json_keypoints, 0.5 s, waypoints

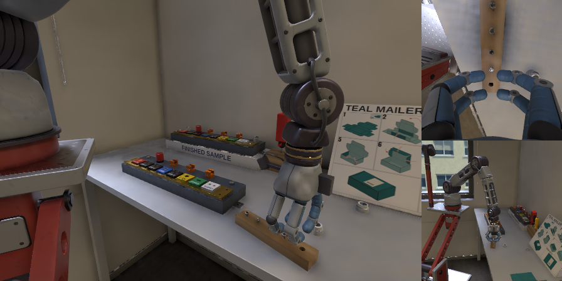R 28 -475 47, 1 0 -100, 31 -95 1, 18, tips 18 -17 131, 18 16 131, -18 16 130, -18 -16 130. Camera -221 -188 324, 88 -39 -25, -41 -91 -1
{"arm": {"points": [26.5, -474.5, 167.2, 22.3, -457.1, 47.1, 34.1, -492.8, 47.4], "thumb": [18.3, -17.5, 130.8], "index": [18.4, 16.0, 130.5], "middle": [-18.4, 15.8, 130.3], "ring": [-18.4, -16.1, 130.4]}}

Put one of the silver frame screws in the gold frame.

{"arm": {"points": [27.5, -473.9, 162.1, 22.8, -457.7, 42.0, 34.1, -491.9, 42.3], "thumb": [18.3, -17.1, 130.8], "index": [18.4, 14.6, 130.1], "middle": [-18.4, 16.1, 130.2], "ring": [-18.4, -14.7, 130.0]}}
